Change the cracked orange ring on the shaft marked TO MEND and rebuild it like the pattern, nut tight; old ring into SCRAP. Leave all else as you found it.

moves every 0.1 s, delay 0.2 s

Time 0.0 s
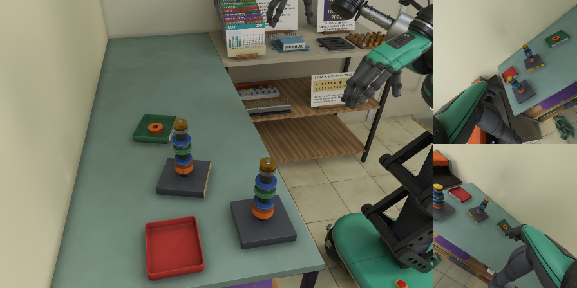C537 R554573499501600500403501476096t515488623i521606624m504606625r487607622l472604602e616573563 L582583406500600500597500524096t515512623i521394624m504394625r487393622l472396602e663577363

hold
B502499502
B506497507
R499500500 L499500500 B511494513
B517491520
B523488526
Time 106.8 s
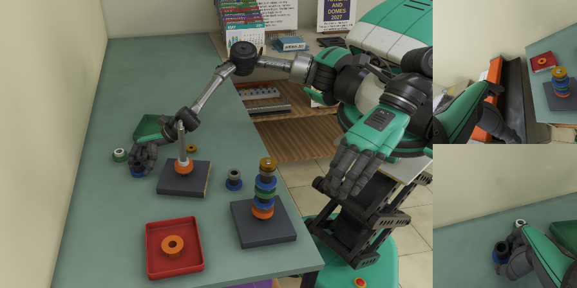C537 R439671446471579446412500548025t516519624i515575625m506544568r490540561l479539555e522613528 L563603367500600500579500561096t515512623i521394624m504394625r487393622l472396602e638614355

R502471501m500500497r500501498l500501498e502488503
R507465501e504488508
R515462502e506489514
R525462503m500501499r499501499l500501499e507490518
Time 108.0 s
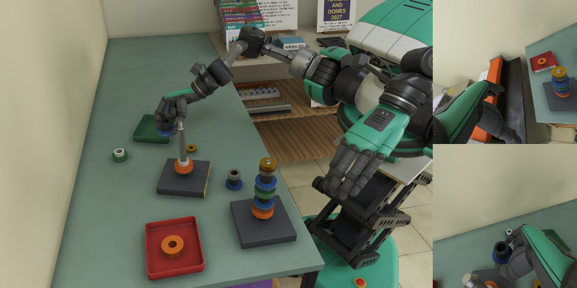C537 R465633450471579446412500547026t515519624i515575625m506545563r490543556l478542551e529603545 L563603367500600500579500561096t515512623i521394624m504394625r487393622l472396602e638614355

R531472503e506490505
R521477498
R511481493
R503487491
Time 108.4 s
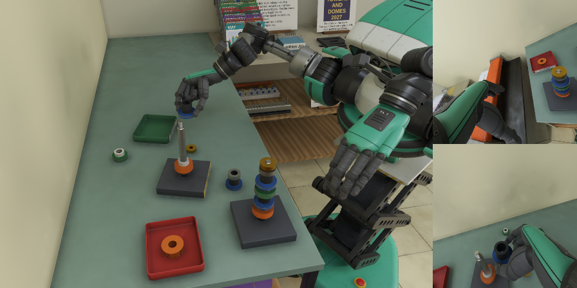C537 R480619452471579446412500547026t515519624i515575625m506545563r490543556l478542551e532600548 L563603367500600500579500561096t515512623i521394624m504394625r487393622l472396602e638614355

R498492491
R498496495
hold
hold
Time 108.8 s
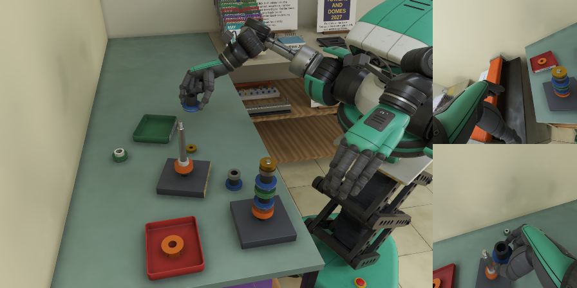C537 R483614449471579446412500547026t515519624i515575625m506545563r490543556l478542551e532596545 L563603367500600500579500561096t515512623i521394624m504394625r487393622l472396602e638614355

R497499496
R494499491
R490498483
R487498477
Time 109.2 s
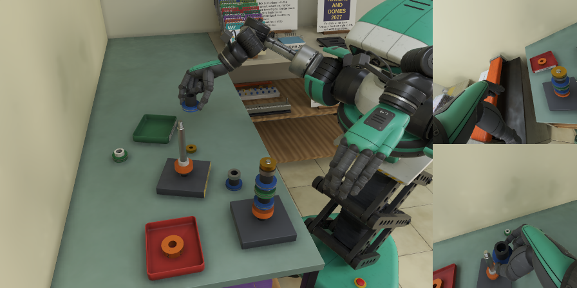C537 R482613448471579446412500547026t515519624i515575625m506545563r490543556l478542551e531596544 L563603367500600500579500561096t515512623i521394624m504394625r487393622l472396602e638614355

R488499478
R491501483
R495507491
R499513497
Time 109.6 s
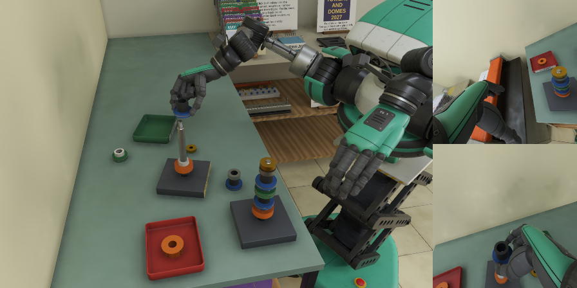C537 R477613438471579446412500547026t515519624i515575625m506545563r490543556l478542551e529593534 L563603366500600500579500561096t515512623i521394624m504394625r487393622l472396602e638614355

R500516501e500503503
R500518501
R500518500
R501521500
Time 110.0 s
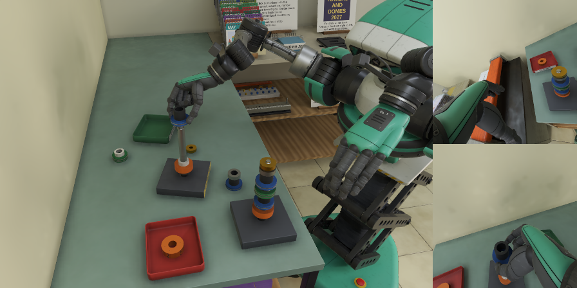C537 R476619437471579446412500547026t515519624i515575625m506545563r490543556l478542551e528594534 L563603367500600500579500561096t515512623i521394624m504394625r487393622l472396602e638614355

R501527500
R500534500
R500540500
R500542500e497509500
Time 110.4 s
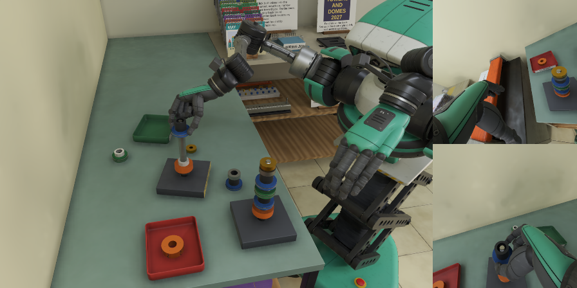C537 R476630437471579446412500547026t515519624i515575625m506545563r490543556l478542551e527598535 L563603367500600500579500561096t515512623i521394624m504394625r487393622l472396602e638614355

R500535500
R500525500
R500518500
R500511500t501515497i502485497
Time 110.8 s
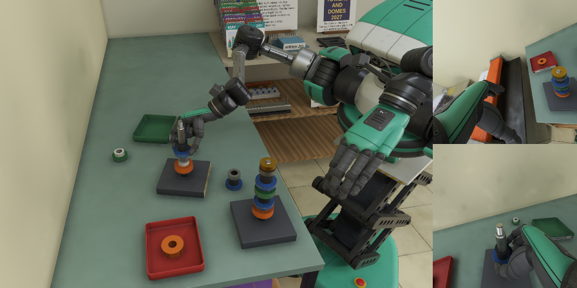C537 R476646437471579446412500547026t515519624i515575625m506545563r490543556l478542551e525602535 L563603367500600500579500561096t515512623i521394624m504394625r487393622l472396602e638614355

R500505500t500505499i500495499
Rt500499500i500501500
R500499500t500499500i500501500
R500498500
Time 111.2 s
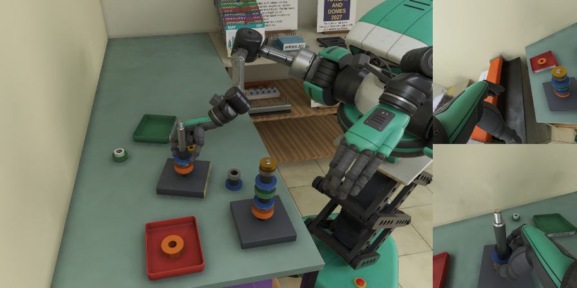C537 R476650437471579446412500547026t515518624i515575625m506545563r490543556l478542551e525603534 L563603367500600500579500561096t515512623i521394624m504394625r487393622l472396602e638614355

Rt500499500i500501500
Rt500496500i500504500
Rt501489500i501511500m500499505r500500503l501498502
Ri500509500m500499506r500499504l500499503
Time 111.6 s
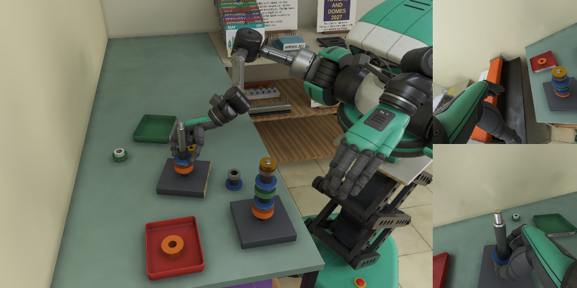C537 R476650437471579446412500547030t515516624i514577625m506545563r490543556l478542551e525603534 L563603367500600500579500561096t515512623i521394624m504394625r487393622l472396602e638614355

Rt500494500m500500506r500498507l501498506
Ri500501500m500500506r500499504l500499503
Rm500500505r500500504l501498503
Rm500499504r500500502l501499503
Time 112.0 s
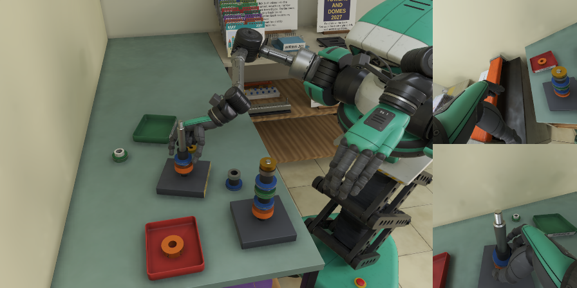C537 R476650437471579446412500547044t515507624i515586625m506544569r490541562l478540556e525603534 L563603367500600500579500561096t515512623i521394624m504394625r487393622l472396602e638614355

Rm500500502r500500502
Rr500500502
hold
Rr500499501
R501499501t500498500i500503500
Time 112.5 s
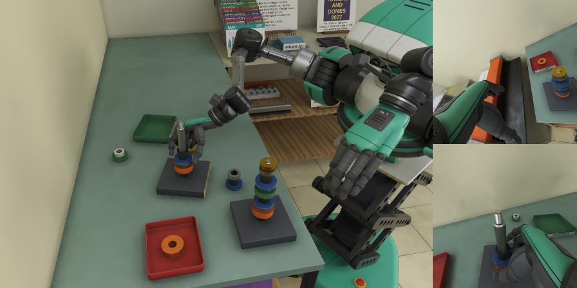C537 R476650437471579446412500547043t515506624i515586625m506544574r490541566l479539559e525603534 L563603367500600500579500561096t515512623i521394624m504394625r487393622l472396602e638614355

R503498506t500497500i500504500
R507496512
R511493522
R512492530500501500500
R502495530500503500500
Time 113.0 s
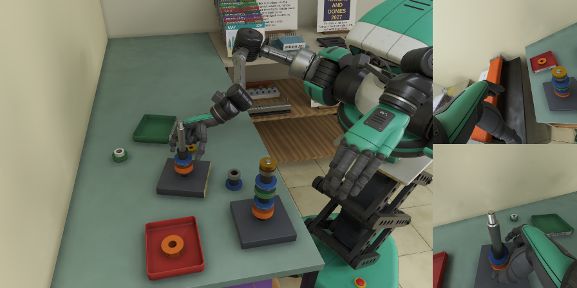C537 R478649440471579446412500547048t515504624i515590625m506544574r490540566l479539559e526603537 L563603367500600500579500561096t515512623i521394624m504394625r487393622l472396602e638614355

R488499526500505500500
R471504522500508500500
R459507520500510500500
R453508520500511500500e497498493
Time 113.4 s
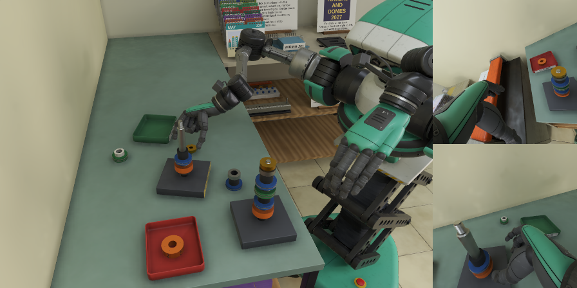C537 R474648454467579448416500554048t515504624i515590625m506544574r490540566l479539559e530608548 L563603367500600500579500561096t515512623i521394624m504394625r487393622l472396602e638614355

R452508520500512500500
R452507521500512500500
R452507520500512500500
R452508520500512500500
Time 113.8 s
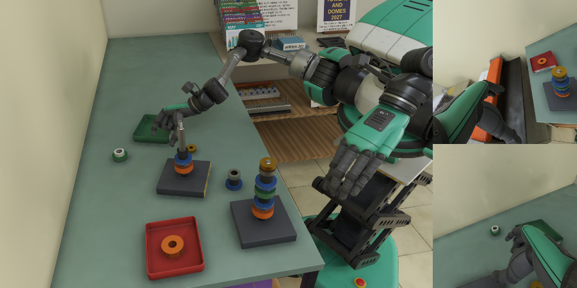C537 R455651461460579453424500566048t515504624i515590625m506544574r490540566l479539559e529607545 L563603367500600500579500561096t515512623i521394624m504394625r487393622l472396602e638614355

R453509518500511501500
R459513510500508501500
R467518502499506501500
R479517497e493502478
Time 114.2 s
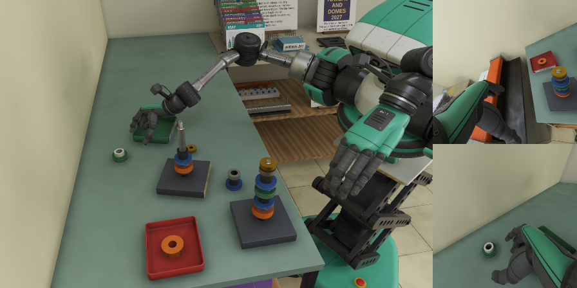C537 R434655469453579461436500577048t515504624i515590625m506544574r490540566l479539559e525608538 L563603367500600500579500561096t515512623i521394624m504394625r487393622l472396602e638614355

R489512495
R495505496
hold
hold
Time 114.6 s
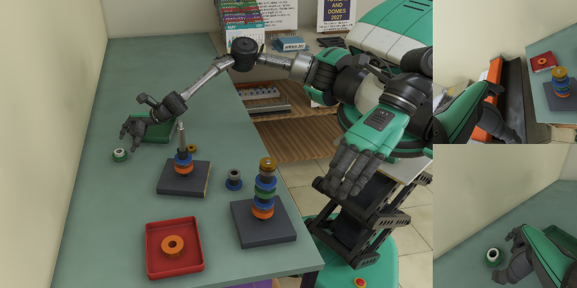C537 R426662468451578462439500579048t515504624i515590625m506544574r490540566l479539559e522609529 L563603367500600500579500561096t515512623i521394624m504394625r487393622l472396602e638614355

hold
R498504498t500501500i500497500
R495509496501500499500t500506500i500492500m500500499r500500499
R491515494t500501500i500498500m500500501r500500501
R489518492t500505500i500495500m500499500r500501500
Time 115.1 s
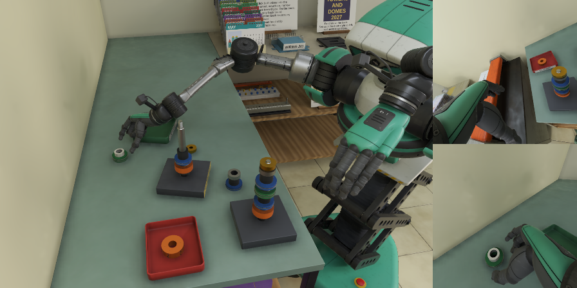C537 R425663468451578462439500579048t515504624i515590625m506544574r490540566l479539559e522610527 L563603367500600500579500561096t515512623i521394624m504394625r487393622l472396602e638614355

R490516493t500499500i500502500m500500501r500500501
R493511495i500502500
R497505497
hold
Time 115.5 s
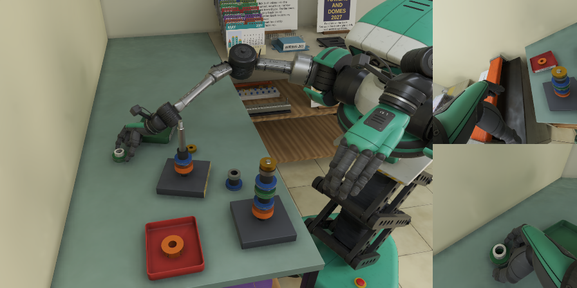C537 R421670464452579462439500579042t515508625i515585625m506543574r490540566l479539559e520614519 L563603367500600500579500561096t515512623i521394624m504394625r487393622l472396602e638614355

hold
hold
R500499501t500501500i500497500
R499499502t500507500i500492500m500500498r500500498l500501499
Rt501513500i501485500m500500497r500500497l500500498
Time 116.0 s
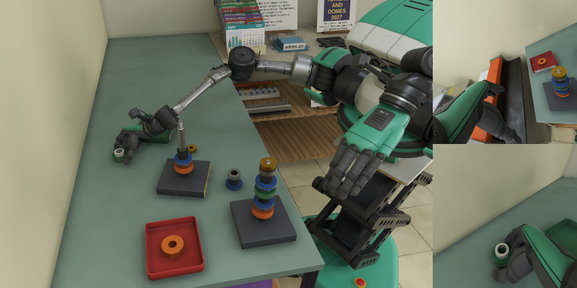C537 R420671464452579462439500579044t515507625i515587625m506544575r490540566l479539559e520614519 L563603367500600500579500561096t515512623i521394624m504394625r487393622l472396602e638614355

Rt501521498i502479498m500500497r500500497l501500497
Rt500499500i500499500m500500501r500500501l500500501
Rt500499500i500498500
Rt500507499i500490499m500499500r500501500l500500501
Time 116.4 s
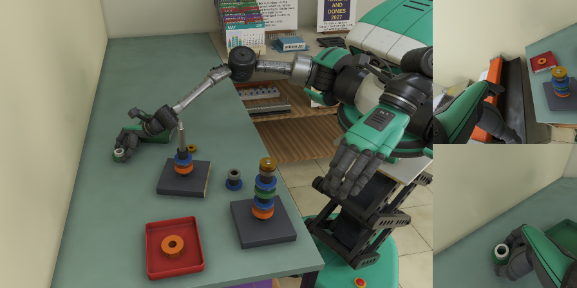C537 R420671464452579462439500579027t515517624i516574625m506544572r490540564l479539557e520614519 L563603367500600500579500561096t515512623i521394624m504394625r487393622l472396602e638614355

Rt501517497i502482496m500500497r500500497l500500498
Rt501520496i502481495l501500497
Rt501521496i502479495m500500497r500500497
Rt501521496i502480495m500500497r500500497l501501498
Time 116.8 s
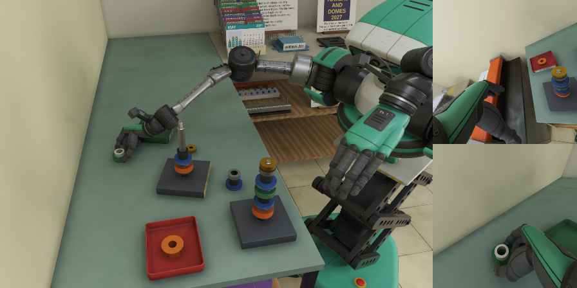C537 R420671464452579462439500579026t515516624i516572625m506543571r490540563l479539557e520614519 L563603367500600500579500561096t515512623i521394624m504394625r487393622l472396602e638614355

R500498500m500500497l500501498
R500494500m500500497r500500497l500500498
R500488500m500500497l500500498
R501478500m500500497r500501497l500501498
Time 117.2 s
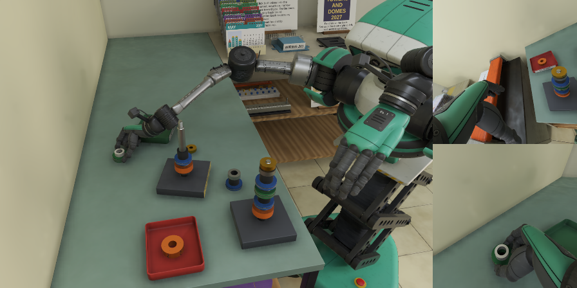C537 R420671464452579463439500579026t515517624i515572625m506544568r490540560l479540554e520614519 L563603367500600500579500561096t515512623i521394624m504394625r487393622l472396602e638614355

R503468500
R509464499500499500500t502521496m500501498l500501499
R518465497500498500500r499501499l500501499
R530468494500496500500
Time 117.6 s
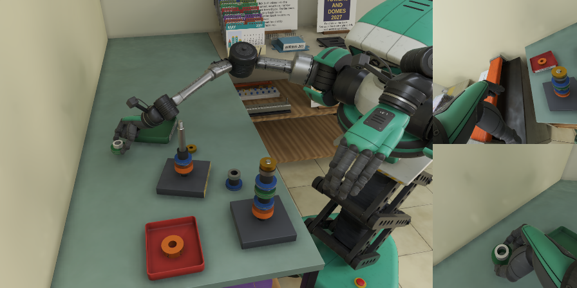C537 R421658464452579462439500579026t515517624i515572625m506544564r491541557l479541552e521609522 L563603367500600500579500561096t515512623i521394624m504394625r487393622l472396602e638614355

R540471492500495500500
R544472491500494500500m500501499r500501499
R545472490500493500500e510490524
R546472491500493500500e509490519
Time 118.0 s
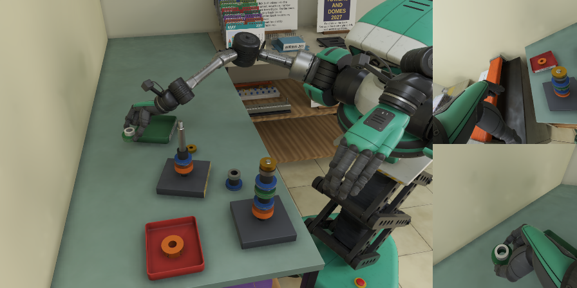C537 R437645461454579459433500574027t515517624i515572625m506545563r490542557l478542551e524604533 L563603367500600500579500561096t515512623i521394624m504394625r487393622l472396602e638614355

R546472491500494499500e509491517
R546473491500494499500
R546472490500493500500
R546473491500493499500
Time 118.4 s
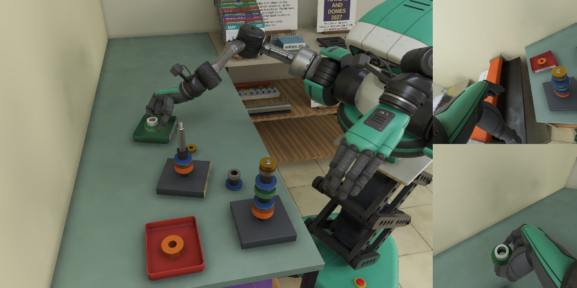C537 R454635458458579455427500569027t515517624i515572625m506546563r490542556l478542551e527601539 L563603367500600500579500561096t515512623i521394624m504394625r487393622l472396602e638614355

R545472490500494499500
R543473491500494499500
R539476491500494500500
R528479489500495500500
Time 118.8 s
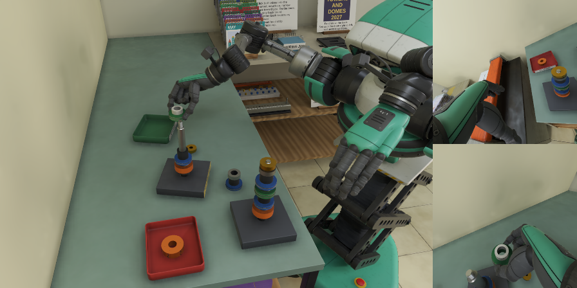C537 R476621453463579451421500561027t515517624i515572625m506546562r490542556l478542551e531598544 L563603367500600500579500561096t515512623i521394624m504394625r487393622l472396602e638614355

R516482487
R505487488500499499500e500488490
R498492490500499499500e500491491
R497496494e500495495
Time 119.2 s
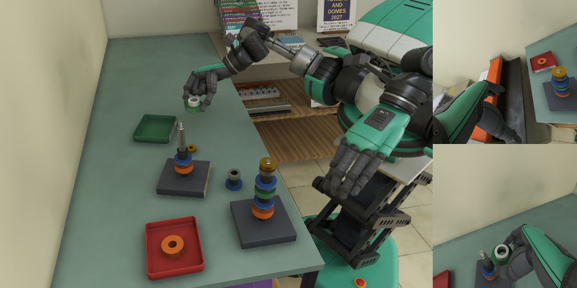C537 R485614449465579449418500557027t515517624i515572625m506546562r490542556l478542551e531595542 L563603367500600500579500561096t515512623i521394624m504394625r487393622l472396602e638614355

hold
hold
hold
R498499497
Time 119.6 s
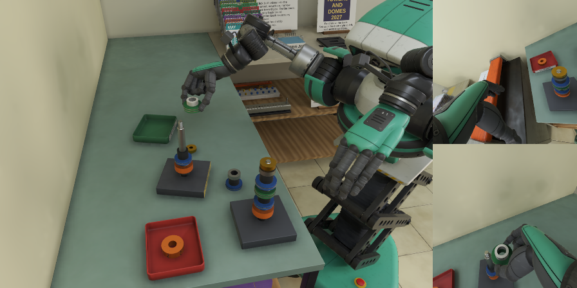C537 R484613447466579449418501557027t515517624i515572625m506546562r490542556l478542551e531592540 L563603367500600500579500561096t515512623i521394624m504394625r487393622l472396602e638614355

R493499492
R487499485
R484500480
R486500482
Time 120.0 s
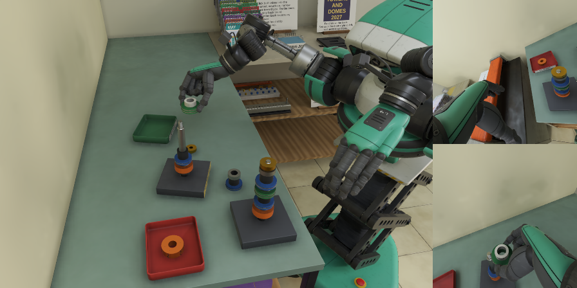C537 R481613444466579449418501557027t515517624i515572625m506546562r490542556l478542551e530591536 L563603367500600500579500561096t515512623i521394624m504394625r487393622l472396602e638614355

R490503487
R494508493
R498514498
R500517501
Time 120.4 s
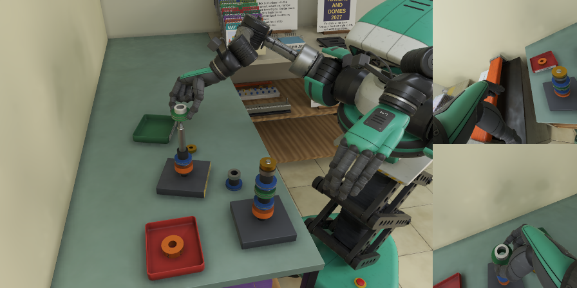C537 R476615437466579449418501557027t515517624i515572625m506546562r490542556l478542551e528591530 L563603367500600500579500561096t515512623i521394624m504394625r487393622l472396602e638614355

R501518501
R500519500
R500521500
R500527501e498506501
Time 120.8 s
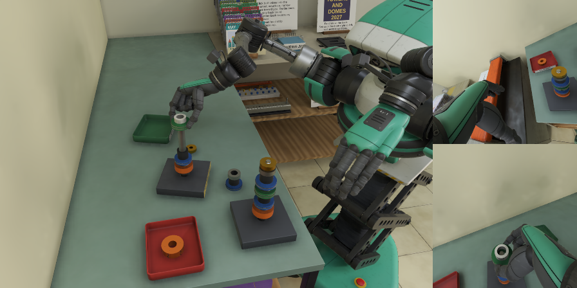C537 R476623437466579449418500557027t515517624i515572625m506546562r490542556l478542551e527594531 L563603367500600500579500561096t515512623i521394624m504394625r487393622l472396602e638614355

R500532501e498506500
R500529501
R501524500
R500517500
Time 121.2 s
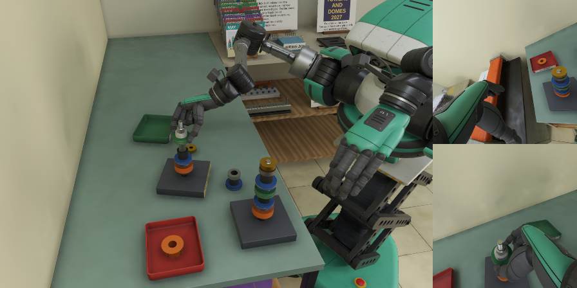C537 R476635437466579449418500557027t515517624i515572625m506546562r490542556l478542551e526597532 L563603367500600500579500561096t515512623i521394624m504394625r487393622l472396602e638614355

R500511500t501516497i502485497
R501505501t500506499i500495499
Rt500499500i500501500
Rt500499500i500501500
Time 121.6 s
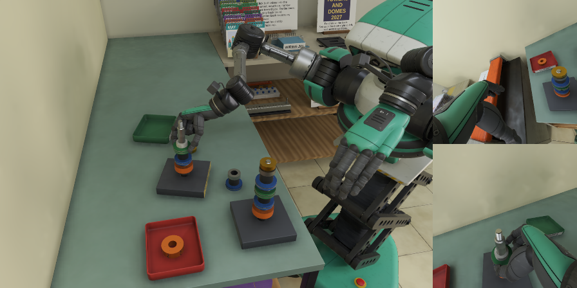C537 R476641437465579449418500557027t515516624i515572625m506546562r490542556l478542551e526598531 L563603367500600500579500561096t515512623i521394624m504394625r487393622l472396602e638614355

hold
R500499500t500499500i500501500
R500498500t500498500i500503500
Rt500492500i500510500m500499504r500500503l500499501
Rt500491500i500512500m500499506r500499504l500498505
Rt500495500i500509500m500500506r500497504l500499504
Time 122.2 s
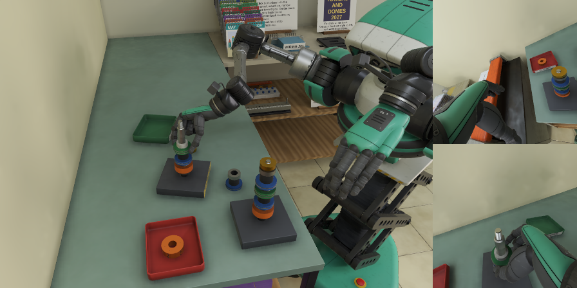C537 R476641437466579449418500557033t515513624i515576625m506545563r490542556l478542551e526598532 L563603367500600500579500561096t515512623i521394624m504394625r487393622l472396602e638614355

Rm500500506r500499505l500499503
Rm500499505l500500502
Rm500499504r500500504
Rm500499503r500500502l501500502
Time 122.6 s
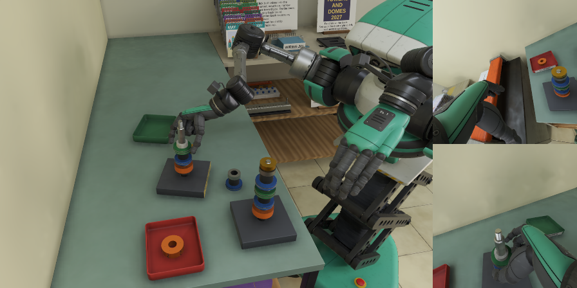C537 R476641437466579449418501557044t515506624i515586625m506545569r490540561l478540555e526598532 L563603367500600500579500561096t515512623i521394624m504394625r487393622l472396602e638614355

Rr500500502
Rl500500502
Rr500500501l500500502
R501499501t500497500i500503500
R504498505i500504500
R508496511t500497500
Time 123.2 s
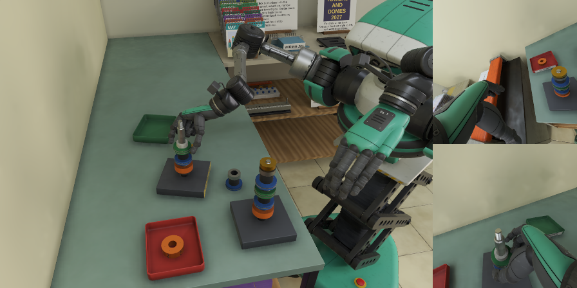C537 R476641438466579449418501557044t515506624i515587625m506543574r490540566l478540559e526598532 L563603367500600500579500561096t515512623i521394624m504394625r487393622l472396602e638614355

R515494520
R522494525
R528499520500502500500
R534506511501504500500
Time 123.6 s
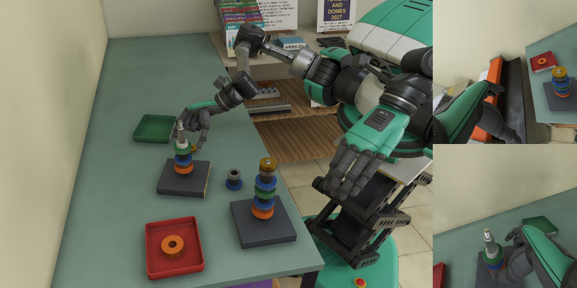C537 R482639445465579449418500557048t515504624i515590625m506543574r490540566l478540560e528600540 L563603367500600500579500561096t515512623i521394624m504394625r487393622l472396602e638614355

R540514499501506500500e497494490
R544520490500507500500e493490475
R547523487500507500500e491489466
R547524488500507500500e491491460
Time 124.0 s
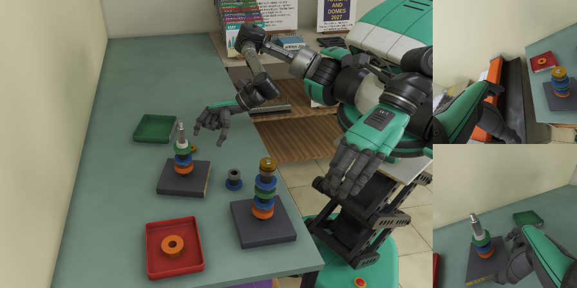C537 R498644447461579452422500563048t515504624i515590625m506543574r490540566l478540560e527599537 L563603367500600500579500561096t515512623i521394624m504394625r487393622l472396602e638614355

R544523488500507500500e492493456
R538523488501506499500e496491454
R525523487501504499500e500491459
R511523487500503500500e500497468
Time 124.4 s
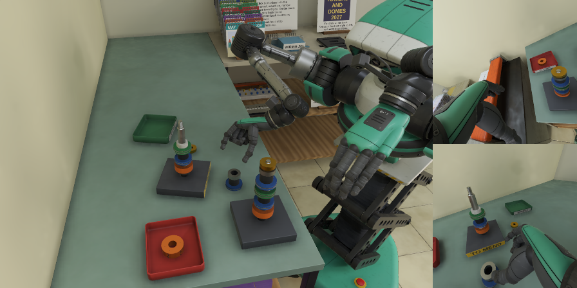C537 R517654442456579457429499571048t515503624i515590625m506543574r490540566l478540560e524595518 L563603367500600500579500561096t515512623i521394624m504394625r487393622l472396602e638614355

R501520490
R496513493
R497506497
hold
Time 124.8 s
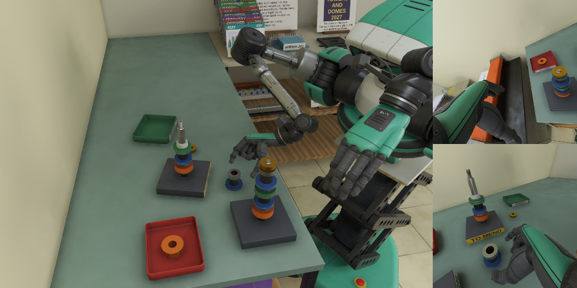C537 R519662437455579458431499573048t515503624i515590625m506543574r490540566l478540560e524595508 L563603367500600500579500561096t515512623i521394624m504394625r487393622l472396602e638614355

R500500500
hold
hold
hold
R498503498t500501500i500498500
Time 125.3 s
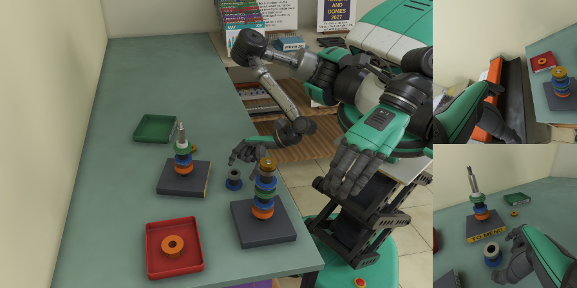C537 R519663437455579458431499573048t515503624i515590625m506543574r490540566l478540560e524596508 L563603367500600500579500561096t515512623i521394624m504394625r487393622l472396602e638614355

R495508495500500499500t500506500i500493500m500500499r500500499l501500499
R492514492t500502500i500498500m500501500r500500501l501499500
R490517491t500505500i500495500r500499500
R491515492t500499500i500502500r500500501
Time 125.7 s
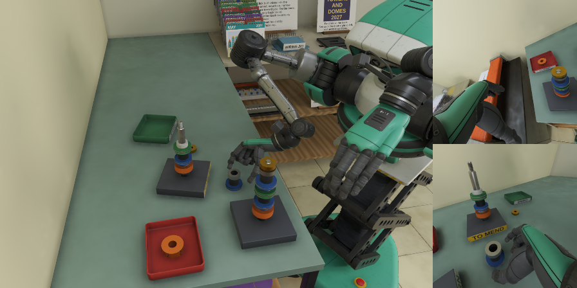C537 R517666435456579458431500573043t515507624i515586625m506543574r490540566l479539559e524597506 L563603367500600500579500561096t515512623i521394624m504394625r487393622l472396602e638614355

R494510494i500501500
R497505497m500499500
hold
hold
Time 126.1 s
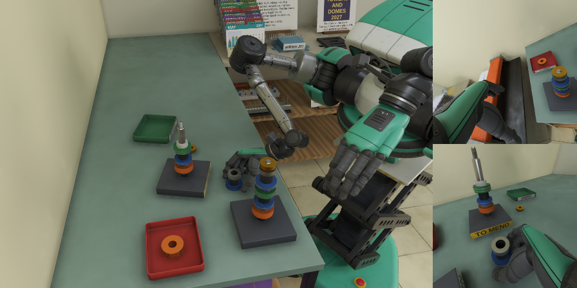C537 R514671432455579458431500573044t516507625i515587625m506544574r490540566l479539560e523600504 L563603367500600500579500561096t515512623i521394624m504394625r487393622l472396602e638614355

Rt499499500
Rt499501500i500499500
R500500500t499506500i500493500m500500499r500500499
R499500500t500514499i501485499m500500497r500500497l500500498
Rt500522498i501479498
Rt500521497i501480497m500500497r500500497l501500497
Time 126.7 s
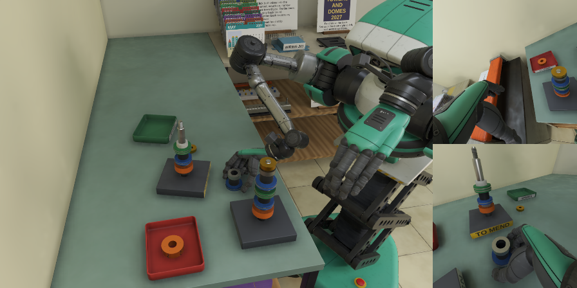C537 R514671432456579458431500572039t516509625i515583625m506543574r490540566l479539560e523600504 L563603367500600500579500561096t515512623i521394624m504394625r487393622l472396602e638614355

R500499501t500519496i501482496m500500497r500500497
Rt500519496i502482496m500500497r500500497l501501497
Rt501519496i502481496m500500497r500500497
R500496500m500500497r500500497l500500498
